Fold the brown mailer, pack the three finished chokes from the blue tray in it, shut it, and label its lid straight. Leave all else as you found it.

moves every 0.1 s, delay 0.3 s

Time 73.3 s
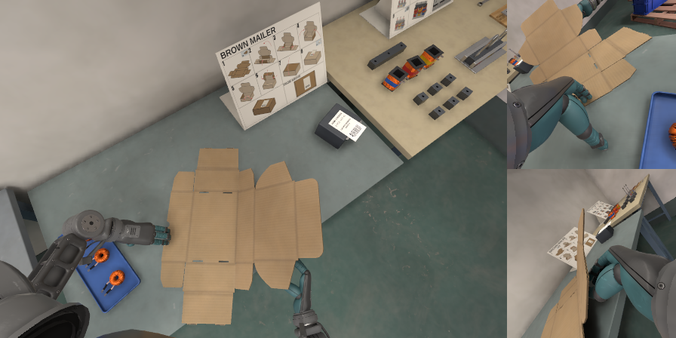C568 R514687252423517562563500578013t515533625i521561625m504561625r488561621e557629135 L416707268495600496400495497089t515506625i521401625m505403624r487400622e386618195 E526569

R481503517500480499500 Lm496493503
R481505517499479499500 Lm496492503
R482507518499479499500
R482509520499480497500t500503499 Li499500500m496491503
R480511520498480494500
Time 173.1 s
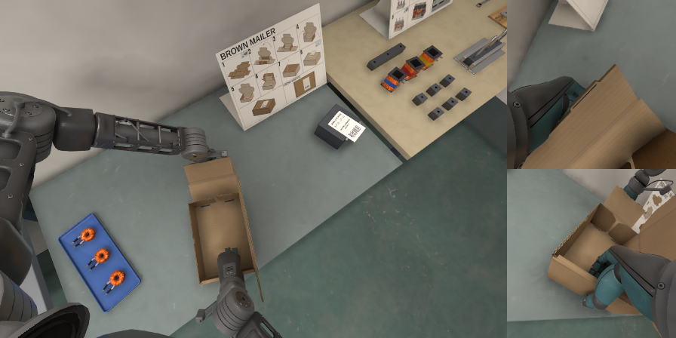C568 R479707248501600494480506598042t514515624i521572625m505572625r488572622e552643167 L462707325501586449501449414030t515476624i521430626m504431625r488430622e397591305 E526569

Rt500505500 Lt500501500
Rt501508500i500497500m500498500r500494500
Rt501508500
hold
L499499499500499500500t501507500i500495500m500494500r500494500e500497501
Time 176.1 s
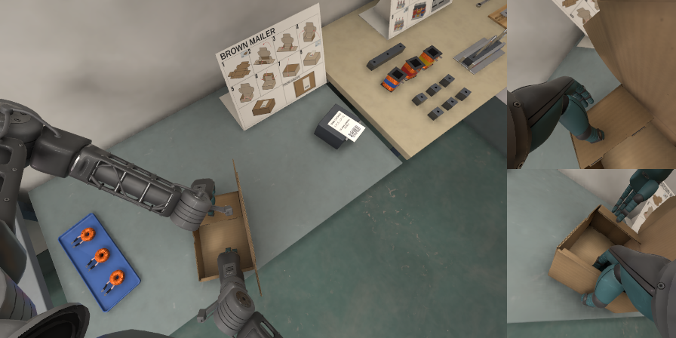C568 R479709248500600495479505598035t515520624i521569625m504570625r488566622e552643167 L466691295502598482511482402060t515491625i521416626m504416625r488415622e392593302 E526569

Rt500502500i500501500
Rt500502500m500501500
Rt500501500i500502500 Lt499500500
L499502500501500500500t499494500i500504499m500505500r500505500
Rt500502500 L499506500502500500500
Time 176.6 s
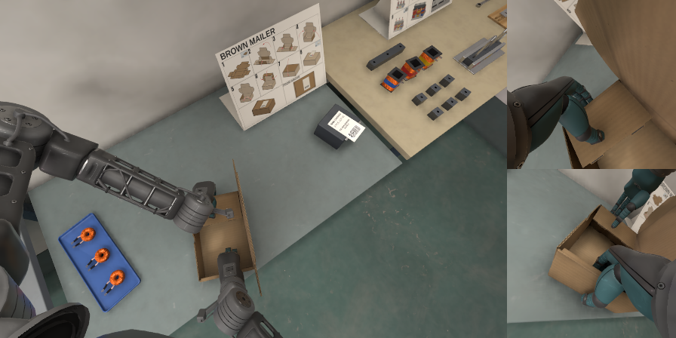C568 R479709248500600495479505598036t515519624i521569625m504570625r488566622e552643167 L466694296502598482511482402061t516492624i521416626m504416625r488415622e393594302 E526569

Rt501504499i500500501 L498511500502499500500i500505500m500505500r500505500
Ri500499500m500499500 L498513501503499500500t500495500i500501500m500505500r500505500
Rt500504500 L498513502503499501500t500500501m500505500r500505500
L498511503503499501500i500499500m500505500r500506500
Rm500501500 L498509503502498500500t500493500i500504500m500501500
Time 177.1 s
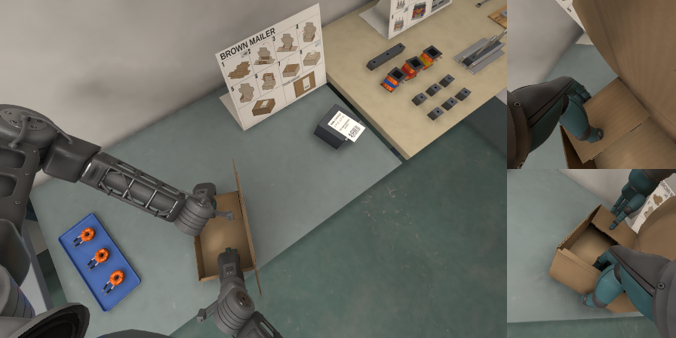C568 R479709248500600495479505598035t515519624i521569625m504571625r488566622e552643167 L466697296502599485512485402051t515487624i521420625m504421625r488421622e395597301 E526569

Rt500503500i500500501 L498507504502498500500t500491499
Rt500502500i500501500 L498506504503499500500t500491499i500505500
Rt500501500 L498505504503499500500t500492499i500504500m500502500r500502500
Rt501500500 L498505504503498501500i500504500r500503500
Rt500501500 Lt500494500m500503500
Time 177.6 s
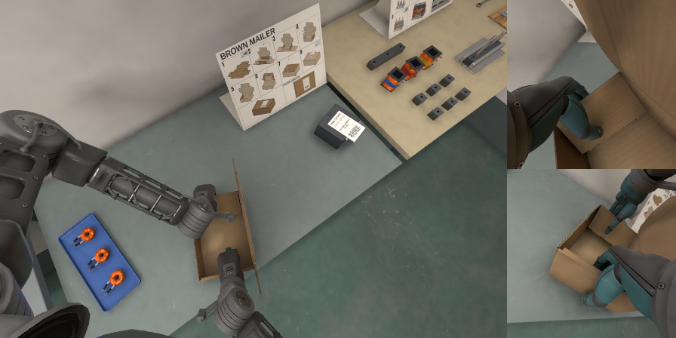C568 R479709248500600495480505598035t515520624i521569625m504571625r488566622e552643167 L465702297502599489515489402044t515483624i521424625m504424625r488427622e396600301 E526569

Rt500503500i500499501 Lt500494500i500503500m500503500r500503500
Rt500505499i500498500m500499500 L500501501t500494500i500503500m500503500r500503500
Lt500494499i500503500m500503500r500503500
Rt500503499i500499500 Lt500493499i500503500m500503500r500503500
R500500500500500500500t500502500m500501500 L500500500t500492498i500504499m500504499r500502499
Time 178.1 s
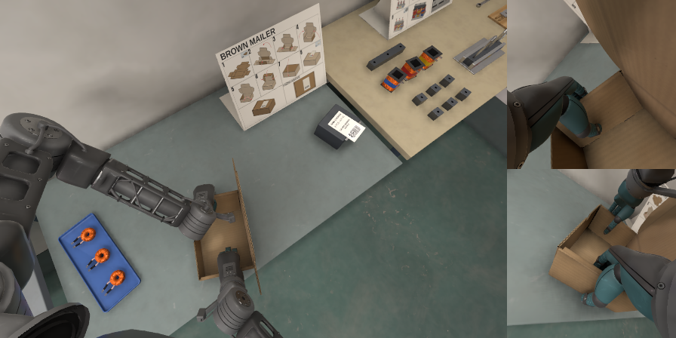C568 R479709249500600495480505598034t515521624i521570625m504570625r488566622e552643167 L464703298501600492516492402034t515478624i520429625m504429625r488431622e397601300 E526569

Lt500491498i500505499r500503499
Rt500503500i500498500m500499500r500499500 Lt501490498i500505499m500504499
Rt500503500i500498500r500498500 Lt501490498i500506499
Lt501490498i500507499m500505499
Lt501490498i500508498r500503499
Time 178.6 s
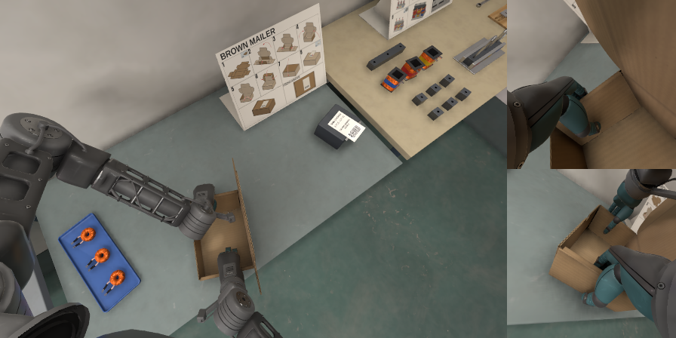C568 R479709249500600496480504598033t515521624i521569625m504570624r488566622e552643167 L464703298501600492516492402028t515474623i521431625m504431625r488433622e397601300 E526569

Rt500502500 Lt501491498i500509498m500506498r500504499
Rt500501500i500501501 Lt500490498i500510498m500507498
R500502500t501500500m500500501 Lt500490498i500511498m500507498
R501505499498500499500 L501500498500499500500t501489497i500511497m500507498r500503499
R502507499497500498500i500503500 L501500499501499500500t501486496i500513497m501508498r500504499
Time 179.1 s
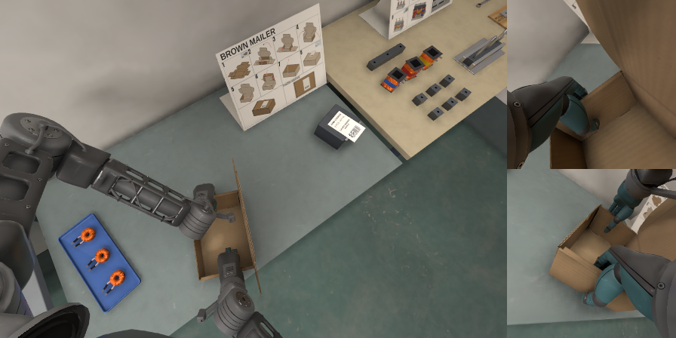C568 R479709249500600496480504598032t515521624i521567625m504569624r488564622e552643167 L464703299501600492516492402020t516469623i521433625m504434625r488434621e397601300 E526569

Rt500501500 L501501500502499500500t501485495m501509497
R502507498t500501500m500501500 L500502500502499500500t501483495i499514496
R502507498498500499500 L500502501502498500500t502481494m500509497
L499502502500499500500t502480493i499514495
L499502502496499499500
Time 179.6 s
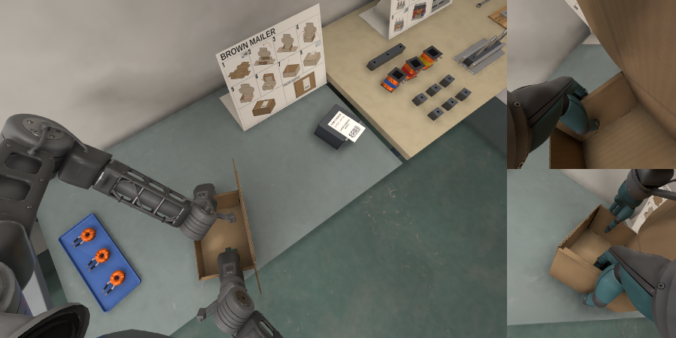C568 R479709249501600495479505598033t515520624i521567624m504569625r488564622e552643168 L464704299501600494518494402019t515469623i521435625m504435625r487436621e398602300 E526569

Rt500500501 L499502503493499499500t503477492i500514495m500509497r501504499
L499501503491500499500
L499501502491500498500t503475491i500514496
Rt500501500 L499500502490500498500t503474490i500514495
L499500502492500499500t503472489i499514495m501508497
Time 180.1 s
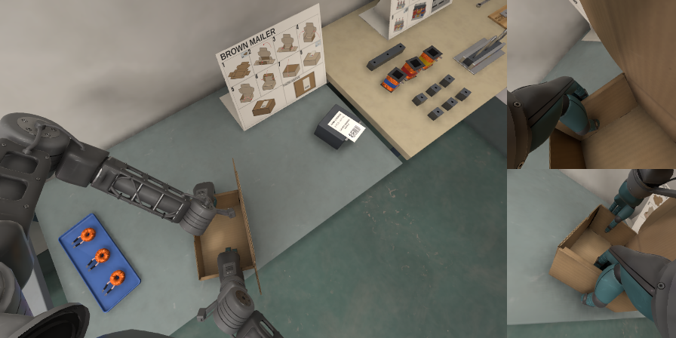C568 R479709249501600495479505598035t515518625i521567624m504569624r488564622e552643168 L464704300503599485519484403018t515470624i521437624m504437625r488437621e396599300 E526569

L500500501496500499500t504470488i499516495m501510497
Lt504469487i499516495
hold
hold
hold
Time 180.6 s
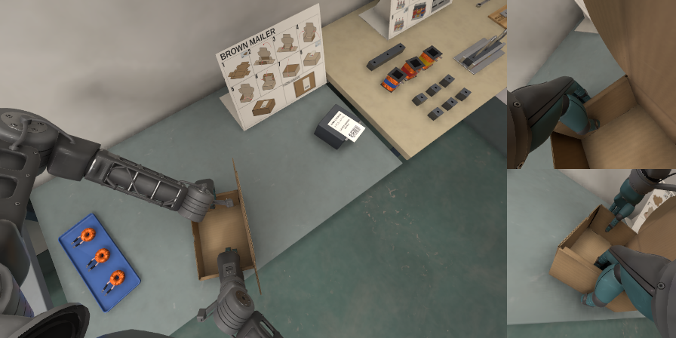C568 R479709249501600495479505598035t515518625i521567624m504569624r488564622e552643168 L464703300505597477518476405017t515470624i520438624m504438625r488438620e394597301 E526569

L500500499
Lt503475489i500516494m500509496r500502500
hold
Lt503481492i499519493m500512495r500502500
hold
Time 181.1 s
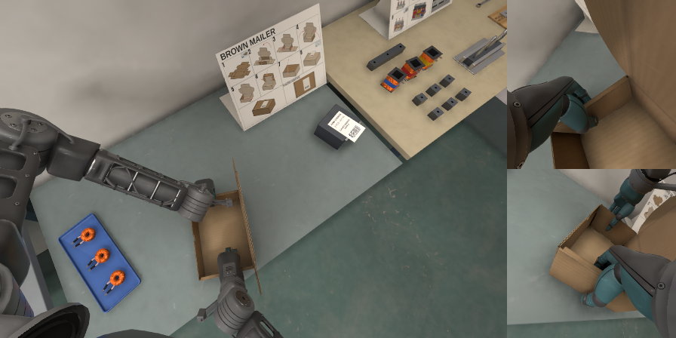C568 R479709249501600495479505598035t515518625i521567624m504569624r488564622e552643168 L464703300505597477518476405005t516460621i521440624m504439624r488439620e394597300 E526569

L500500499497500500500
L500499499493500499500
L500499499492500498500
L500499499492500498500
L500499499491500499500
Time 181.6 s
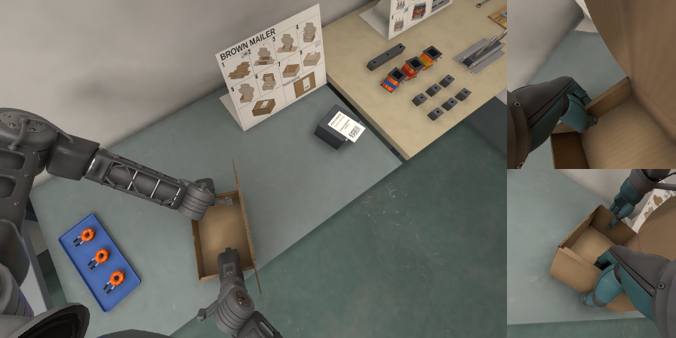C568 R479709249501600495479505598035t515518625i521567624m504569624r488564622e552643167 L464703301506596472518471406005t515461622i520441624m504441624r488441620e393596301 E526569

L500498499491500499500
L501498499493500498500t503478490i501516493m501510496r500502500
hold
hold
L502499497504500501500e503500502
